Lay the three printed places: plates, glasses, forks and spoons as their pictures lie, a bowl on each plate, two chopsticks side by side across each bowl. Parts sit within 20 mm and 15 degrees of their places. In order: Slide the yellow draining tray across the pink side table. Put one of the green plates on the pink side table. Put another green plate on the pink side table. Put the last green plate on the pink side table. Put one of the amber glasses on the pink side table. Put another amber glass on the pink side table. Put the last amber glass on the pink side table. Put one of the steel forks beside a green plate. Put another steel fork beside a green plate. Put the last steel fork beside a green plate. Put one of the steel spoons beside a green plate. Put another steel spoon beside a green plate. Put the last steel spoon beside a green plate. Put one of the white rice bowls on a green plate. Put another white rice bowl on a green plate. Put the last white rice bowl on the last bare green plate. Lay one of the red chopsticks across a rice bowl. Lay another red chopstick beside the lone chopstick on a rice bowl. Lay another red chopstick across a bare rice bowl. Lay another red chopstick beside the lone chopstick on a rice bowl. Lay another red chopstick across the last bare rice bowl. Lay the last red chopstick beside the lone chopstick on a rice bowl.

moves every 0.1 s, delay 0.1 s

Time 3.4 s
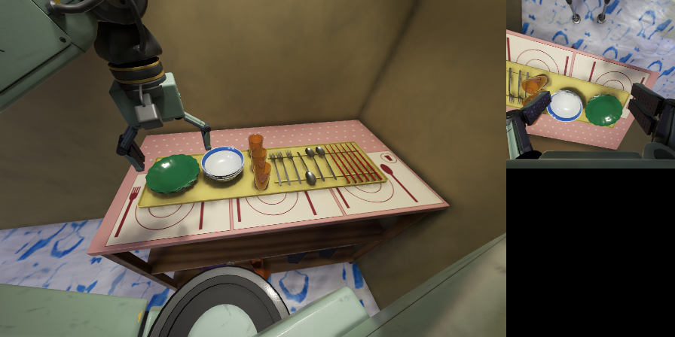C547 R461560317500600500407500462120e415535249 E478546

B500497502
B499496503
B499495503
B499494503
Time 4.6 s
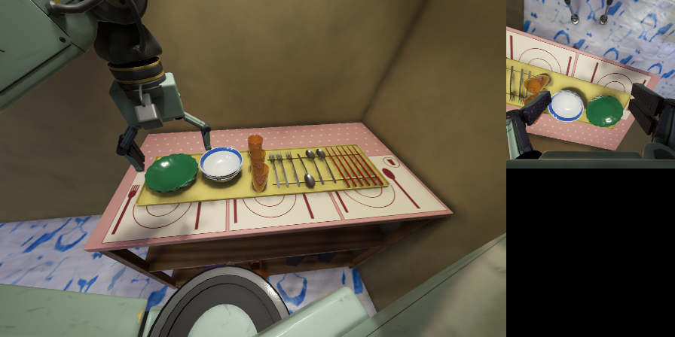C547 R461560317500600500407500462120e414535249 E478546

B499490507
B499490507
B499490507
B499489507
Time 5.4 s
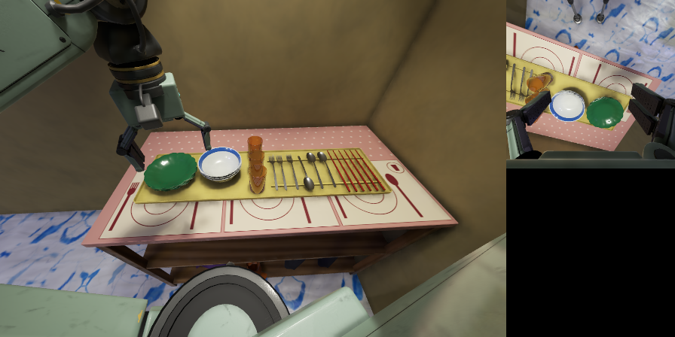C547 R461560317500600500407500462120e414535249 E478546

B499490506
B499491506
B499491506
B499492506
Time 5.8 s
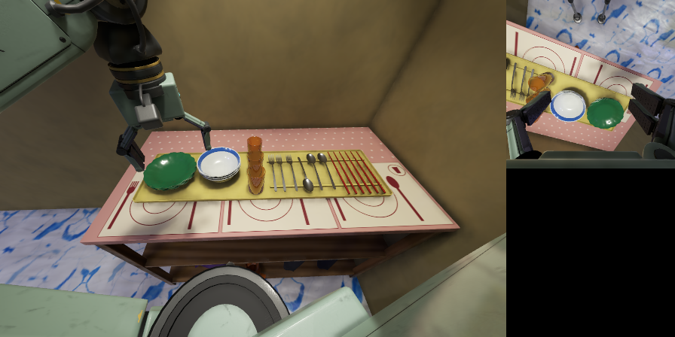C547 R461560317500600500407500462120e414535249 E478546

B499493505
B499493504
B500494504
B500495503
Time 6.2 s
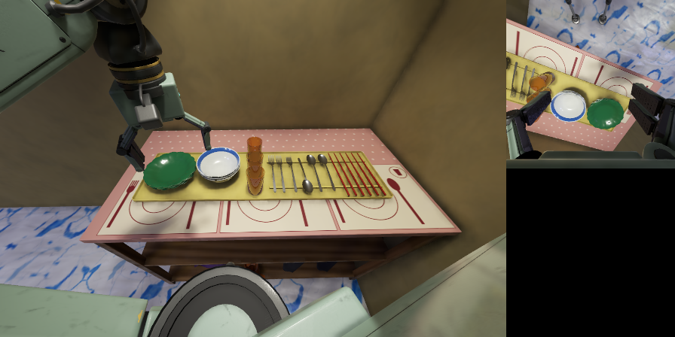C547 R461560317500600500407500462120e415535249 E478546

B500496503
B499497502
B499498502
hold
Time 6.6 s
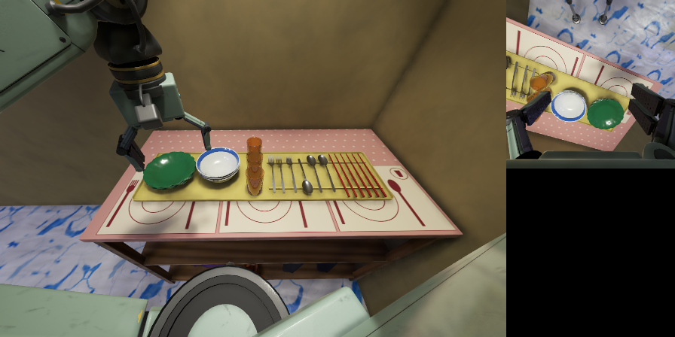C547 R461560317500600500407500462120e415535249 E478546

B500499500
hold
hold
hold
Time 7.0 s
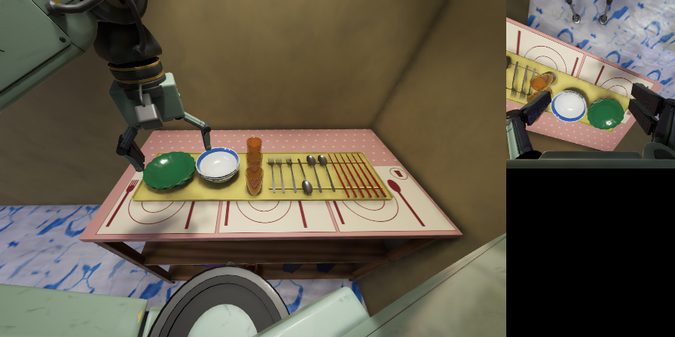C547 R461560317500600500407500462120e415535249 E478546

hold
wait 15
E493501
E472502
E441505
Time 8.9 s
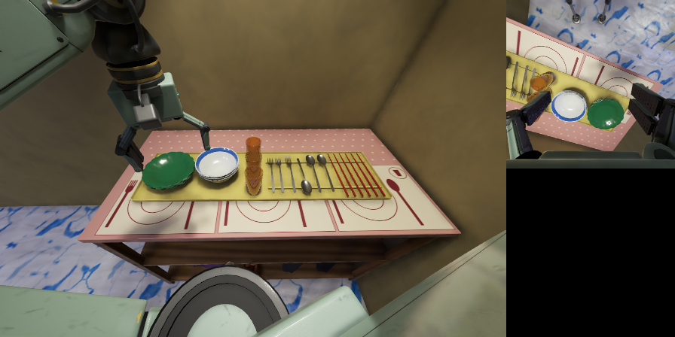C547 R460560317500600500408500461120e415535248 E477547

E407508
E379511
E361512
E355513
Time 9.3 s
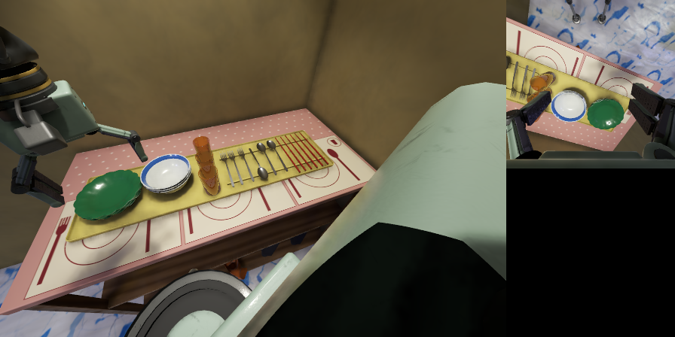C549 R425559289500600500436500423120e417534207 E450549

E362512
E382511
E414508
E450504
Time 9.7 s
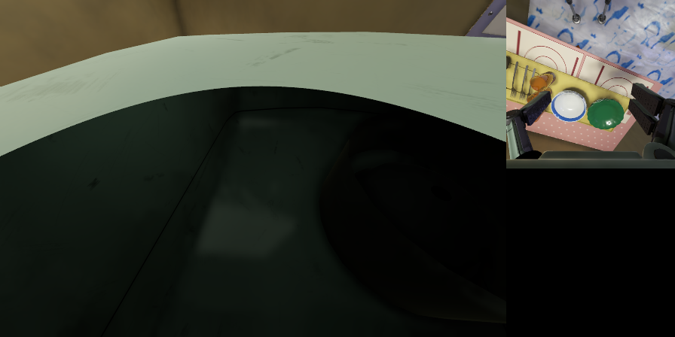C552 R407558247500600500480500402120e439533170 E421551

hold
hold
hold
hold
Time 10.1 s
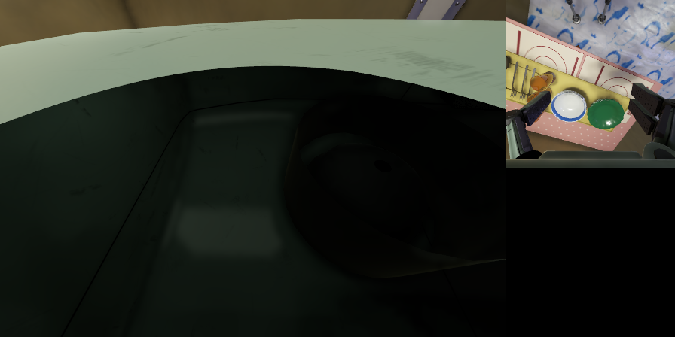C552 R406558235500600500493500400120e447533164 E414552

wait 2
E503500
E517499
E544497
E576495
E607493
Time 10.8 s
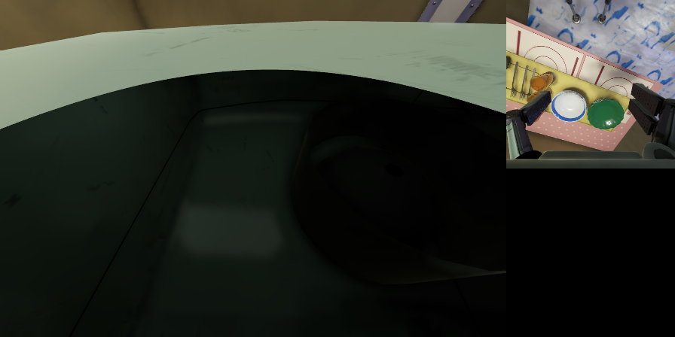C552 R407558242500600500486500401120e442533167 E418552

E632491
E647490
E650490
E643490
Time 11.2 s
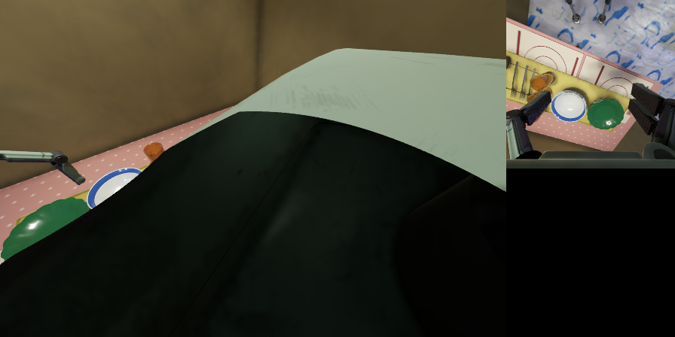C550 R423559286500600500439500421120e418534204 E447550

E624491
E595493
E561496
hold
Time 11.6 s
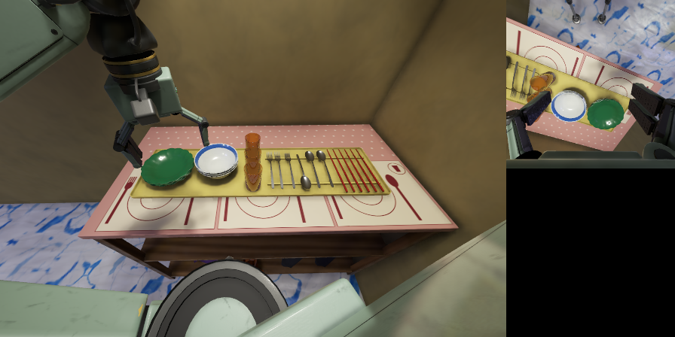C548 R464559319500600500406500466120e415535252 E480547

hold
hold
hold
hold
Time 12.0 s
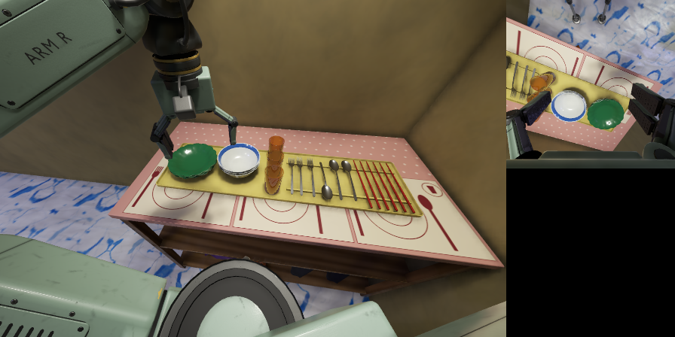C547 R474559322500600500403500476120e418535261 E486547

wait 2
B501500493
B502499478
B503499463
B503499457
B503499463
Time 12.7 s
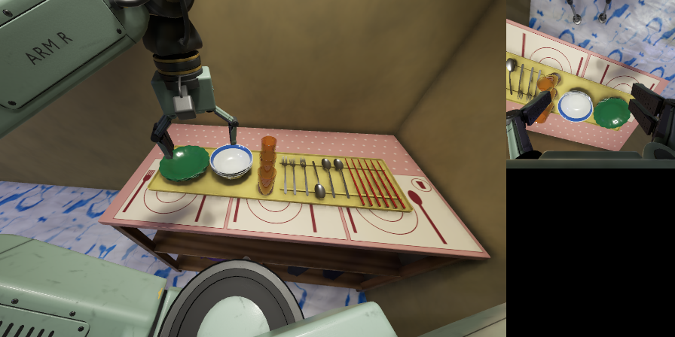C547 R474559322500600500403500476120e418535261 E486547

B502500480
hold
hold
hold
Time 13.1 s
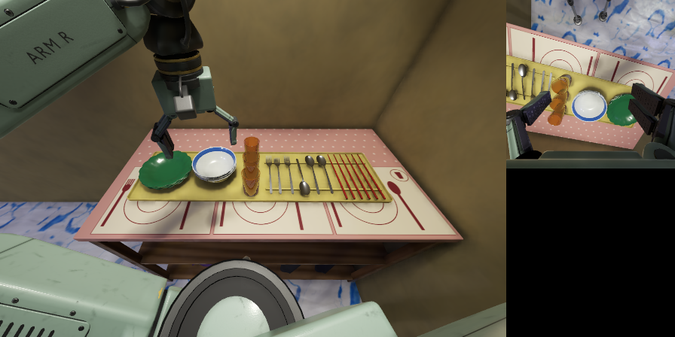C547 R474559322500600500403500476120e418535261 E486547

hold
hold
R500499502500508501460
R501498504500519501460
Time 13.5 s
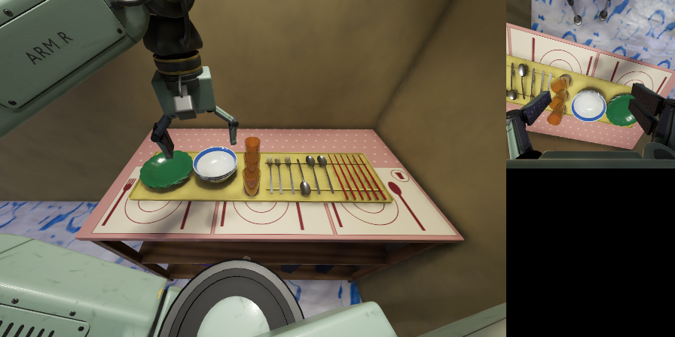C547 R474559322500600500403500476120e418535261 E486547

R502499507500531502460e500507518
R502499509500540503460e502503516
R503499510501546504460e503499511
R503501511502547504460e502501510
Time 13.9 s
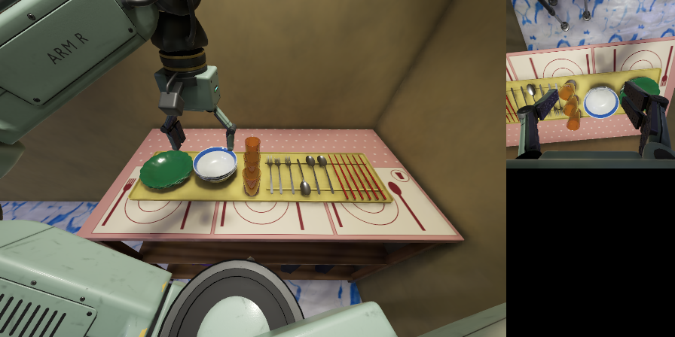C547 R475559325497600501402497519098e418537268 E486547

R503504510502547503460e500504507
R503510511502547503460e498505502
R503525511503546502460e494509495
R503541510503545501460e489521495
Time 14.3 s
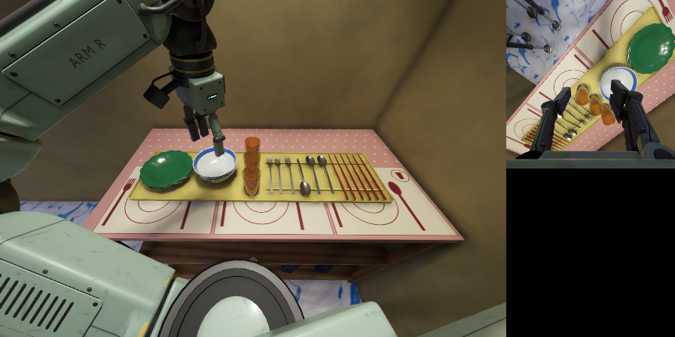C547 R476561330495600507438491578062e419538271 E486547

R502554508503536501465e487525492
R501560505503526501500e487530493
R501563503502518500500e487536496
R501563502501512499500e488538497
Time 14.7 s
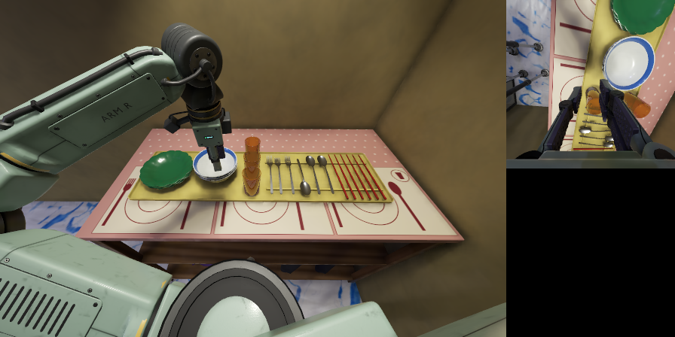C547 R477583333498599513487487598025e413549269 E486547

R500563501501507500500e491536498
R500558501501504500500e494531498
R501547500
R500531500500501500500
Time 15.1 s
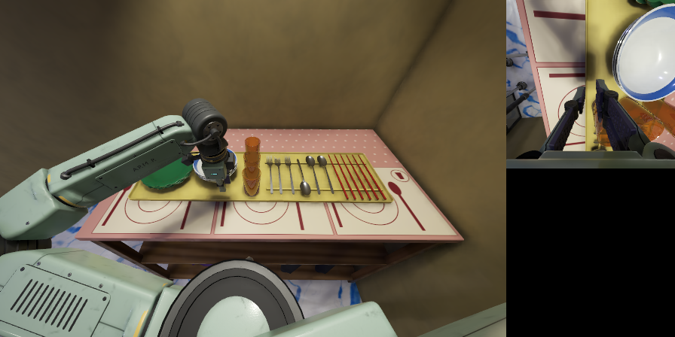C547 R477610334500599514500486599018e409564268 E486547

R500516500
hold
hold
hold
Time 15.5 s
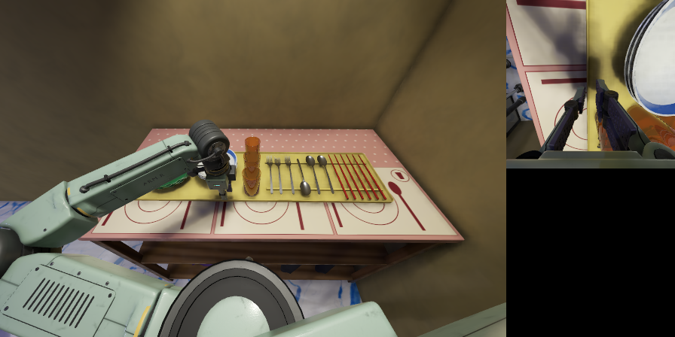C547 R477618334500599514501486599018e409569268 E486547

hold
R500507500
R500514500
R500517499
R500517500
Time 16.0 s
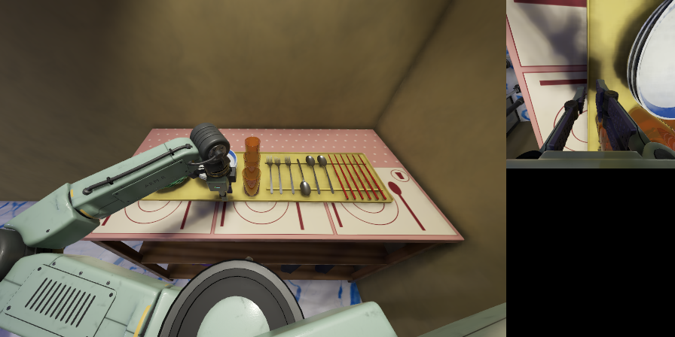C547 R477621334500599514501486599018e409570268 E486547

R500514500
R500510500
hold
hold
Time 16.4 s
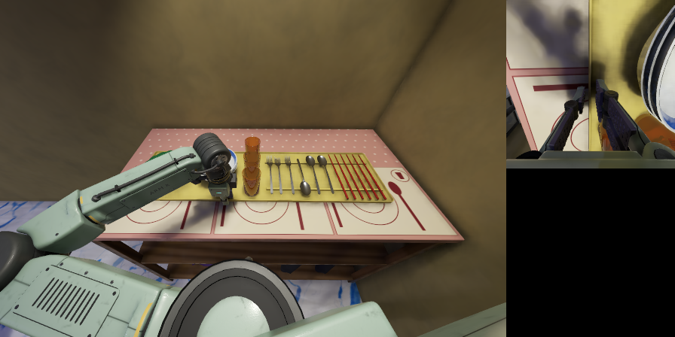C547 R477627334500599514501486599018e408574268 E486547

hold
R500500500500500500482
hold
hold
hold
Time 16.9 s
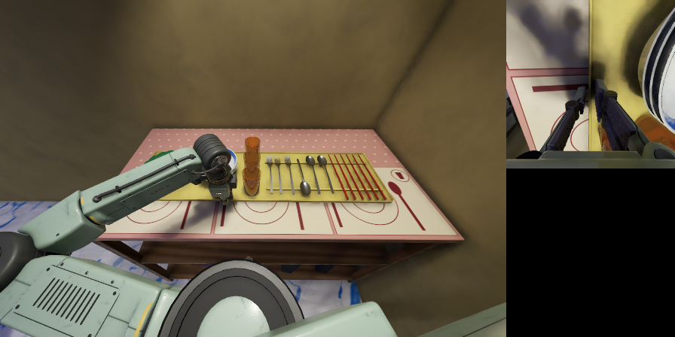C547 R477627334500599514501486599012e408574268 E486547

hold
hold
hold
hold
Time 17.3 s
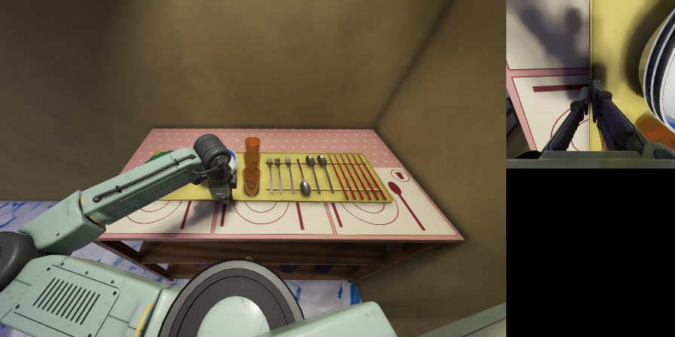C547 R477627334500599513502487599003e408574268 E486547

hold
hold
R500500510
R500500521e503497514
R500500534e506498522
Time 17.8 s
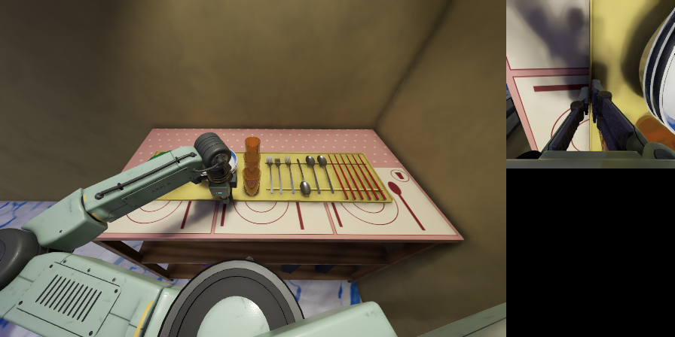C547 R477628335500599511501489599003e409574269 E486547

R500500539e507499524
R500500541e508499525
R500500539e508501523
R500500540e509500523
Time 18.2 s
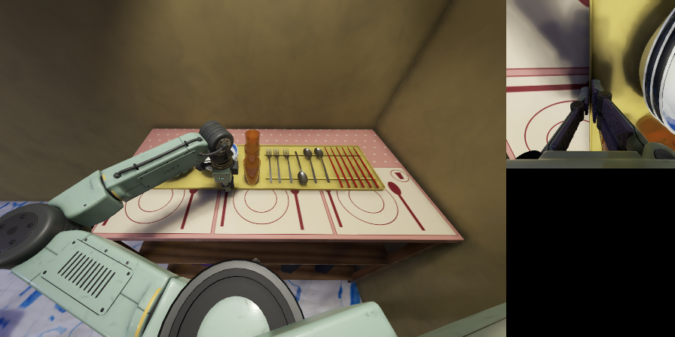C547 R478628349500599511501489599003e412573279 E486547

R500500540503499500500e509500522
R500500541e510499522
R500500540
R500500541
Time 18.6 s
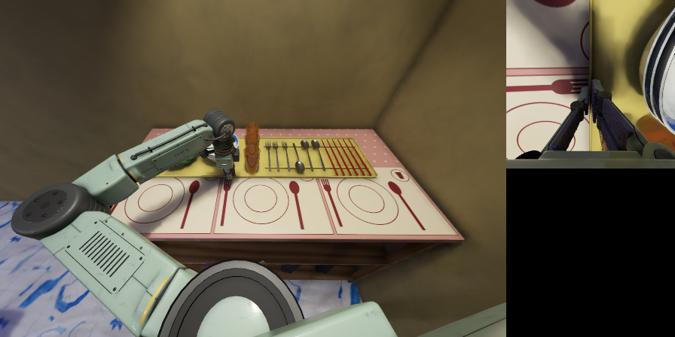C547 R478627365500599511501489599003e417572292 E486547

R500500540
R500500536
R500500530
R499500520
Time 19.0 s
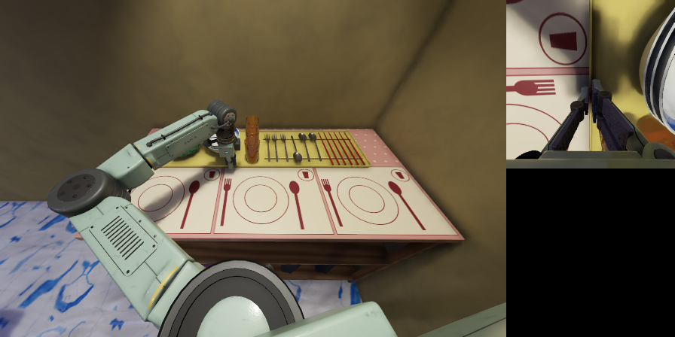C547 R478627377500599511501489599003e421573299 E486547

hold
hold
hold
R500500500500500500500
hold
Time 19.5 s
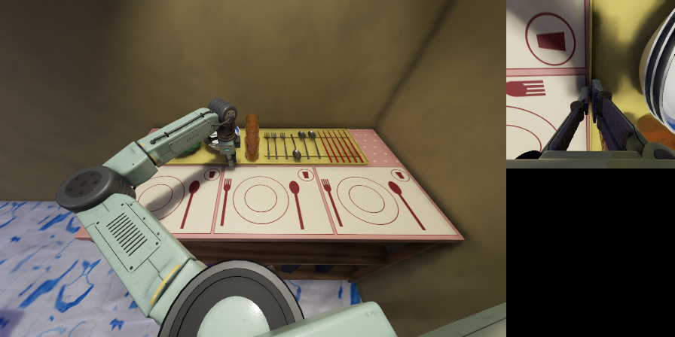C547 R478627380500599512501488599003e423573301 E486547

hold
hold
R500500500500500500510
R500500500500500500506
hold
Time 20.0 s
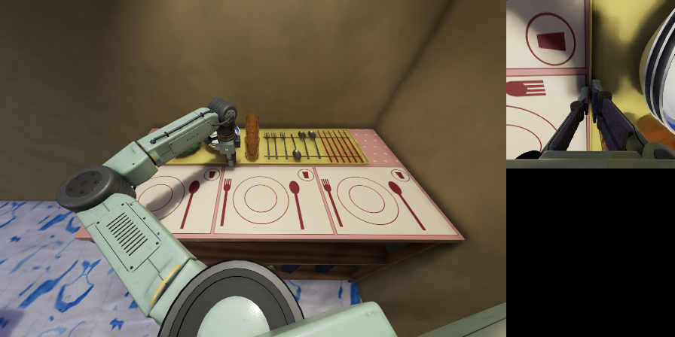C547 R478627380500599511501489599004e423573301 E486547

hold
hold
R500493502502500500500
R499483503503500500500
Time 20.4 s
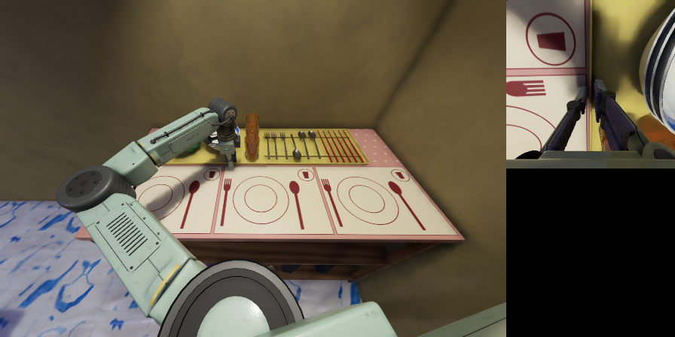C547 R478627380500599512501488599012e423573301 E486547

R491471502504499500500
R481464501505498500500e492483485
R466469501508498500500e485490474
R452479502512498500500e479498462
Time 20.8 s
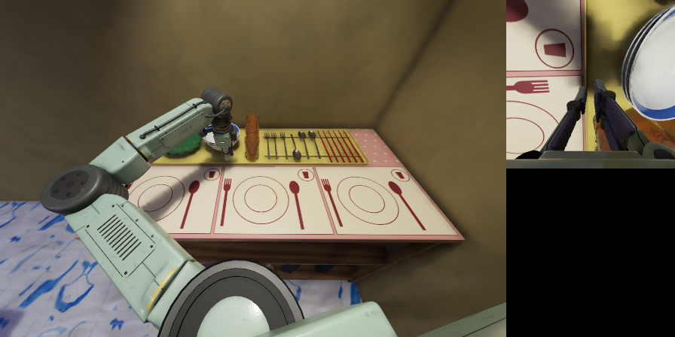C547 R474616381500598518499482598012e421568298 E486547

R443490502514497500500
R442495502515497501500
R441498502515497501500e482519455
R443500501515497501500e486519457
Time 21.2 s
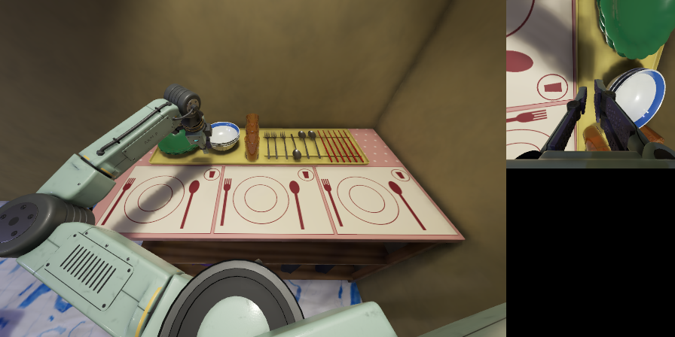C547 R451609381498593537496463593012e412571280 E486547

R442502501515496501500e489521459
R446504501514496501500
R457507501511497502500
R471508501507498502500
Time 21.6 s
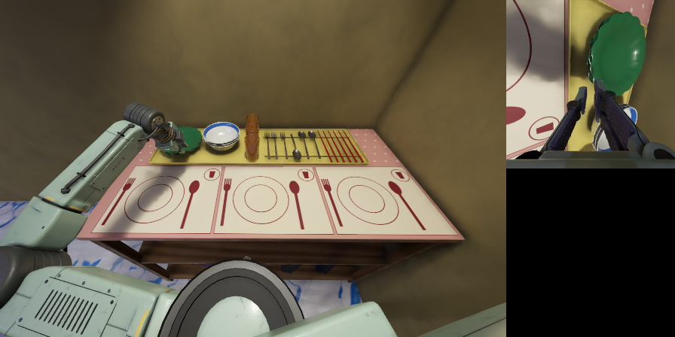C547 R426610382495583556492444583012e407580263 E486547

R486507500504499501500
hold
R500500500
hold
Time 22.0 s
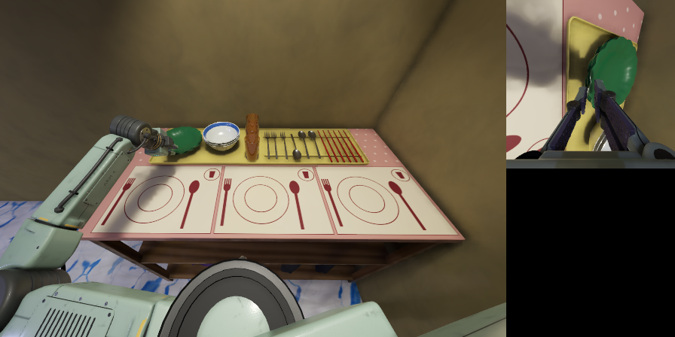C547 R418613382493579561491438578012e407585258 E486547

Re500497501
Re499489497
hold
hold
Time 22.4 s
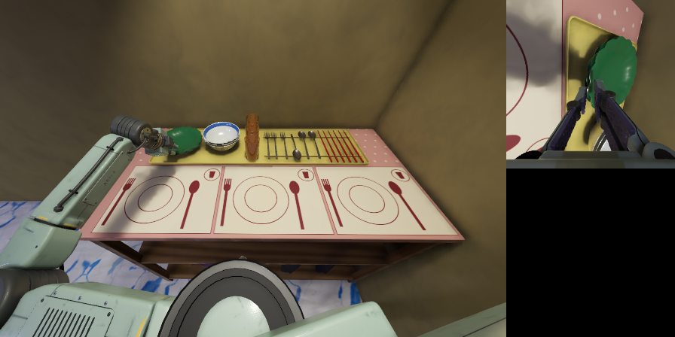C547 R419613382493579561491438578012e407583258 E486547

hold
hold
hold
R501506505
R502512510
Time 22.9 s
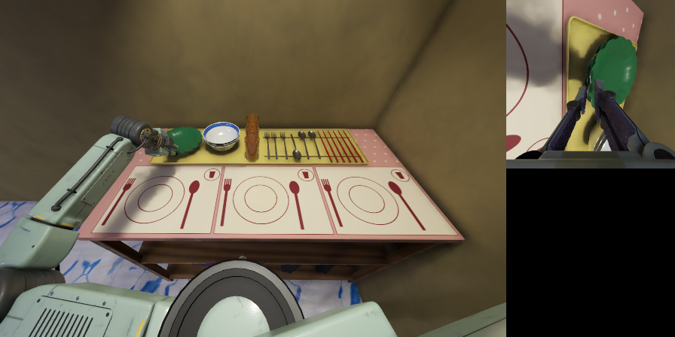C547 R419614383493579561491438578012e407583259 E486547

R502513510e500480506
R500510508e499477503
R499506505
R500506504
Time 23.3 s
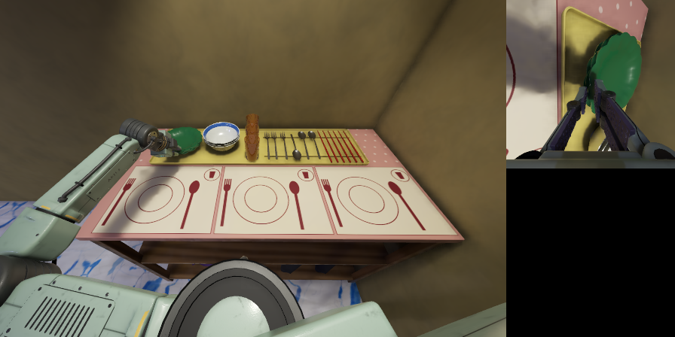C547 R419618387493579561491438578012e407578261 E486547

hold
hold
hold
hold
R500502500500500500488
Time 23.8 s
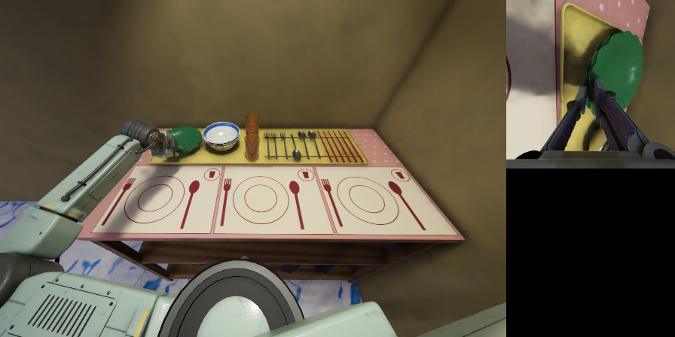C547 R419619387493579561491438578012e407579261 E486547

R500503500
hold
R500500501501500500500
R500494501506500501500
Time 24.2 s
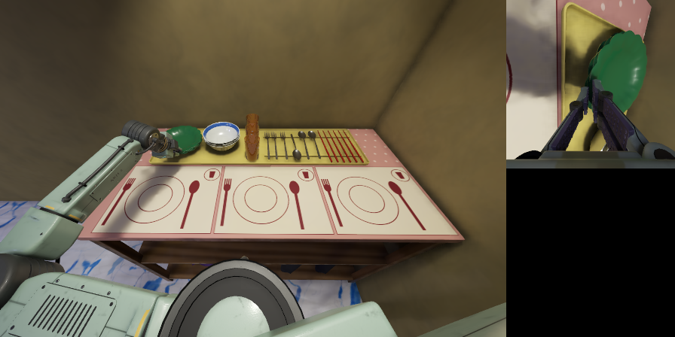C547 R419619387493579561491438578005e407579261 E486547

R499488501512500501500
R499487502517500502500
R499488504521500502500
R500490505522500502500
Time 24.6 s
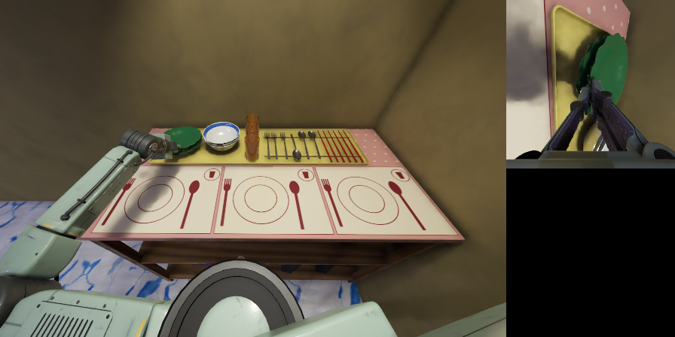C547 R419615388491565575493424565004e407584255 E486547

R500493504520500502500
R500497502512500502500
R500500501
R500500500501500500500
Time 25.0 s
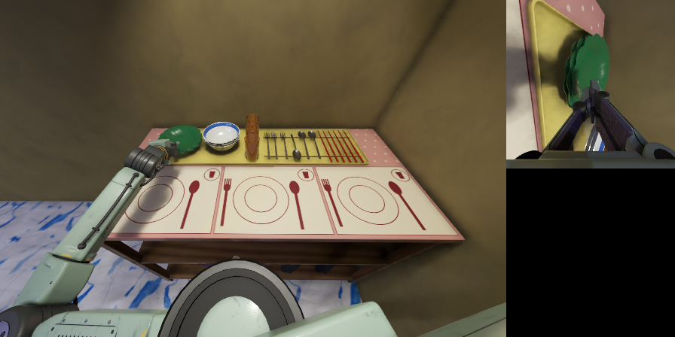C547 R419612389490546588495411545000e408599247 E486547

hold
R500500500500500500512
R500495499497500500500
R500489498492499499500
